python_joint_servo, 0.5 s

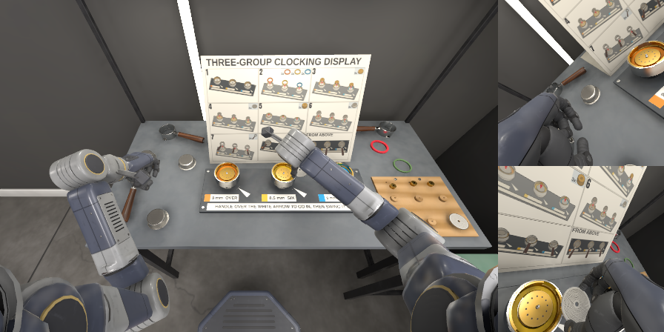R joints 30 46 -73 95 7 -105 84, 517 -169 100, 0 0 -100, 73 -69 0, 31, tips 15 14 124, 15 76 125, 6 44 68, -10 41 61, -21 40 54. L joints 17 16 9 111 19 -95 -29, 457 293 121, 0 0 -100, -98 19 -1, 4, tips 18 -33 106, 18 -61 108, 7 -43 74, -10 -40 66, -21 -39 60. Torso joints 665. Base. Head 0 53. Camera 108 0 659, 60 0 -80, 0 -100 0
right.servo_j([0.531, 0.806, -1.279, 1.656, 0.125, -1.832, 1.470])
right.gripper.move(0.031)
right.move_thumb(0.015, 0.014, 0.124)
right.move_index(0.015, 0.076, 0.125)
right.move_middle(0.006, 0.044, 0.068)
right.move_ring(-0.010, 0.041, 0.061)
right.move_little(-0.021, 0.040, 0.054)
left.servo_j([0.290, 0.274, 0.153, 1.940, 0.331, -1.660, -0.515])
left.gripper.move(0.004)
left.move_thumb(0.018, -0.033, 0.106)
left.move_index(0.018, -0.061, 0.108)
left.move_middle(0.007, -0.043, 0.074)
left.move_ring(-0.010, -0.040, 0.066)
left.move_little(-0.021, -0.039, 0.060)
torso.move(0.665)
base.move(0.000, 0.000, 0.000)
head.move(0.000, 0.925)

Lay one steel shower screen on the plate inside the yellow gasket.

right.servo_j([0.358, 0.829, -1.238, 1.525, 0.129, -1.786, 1.505])
right.gripper.move(0.016)
right.move_thumb(0.016, 0.019, 0.123)
right.move_index(0.016, 0.072, 0.125)
right.move_middle(0.006, 0.044, 0.069)
right.move_ring(-0.010, 0.041, 0.060)
left.servo_j([0.291, 0.275, 0.153, 1.941, 0.332, -1.660, -0.515])
left.gripper.move(0.005)
left.move_index(0.019, -0.061, 0.108)
left.move_middle(0.007, -0.044, 0.073)
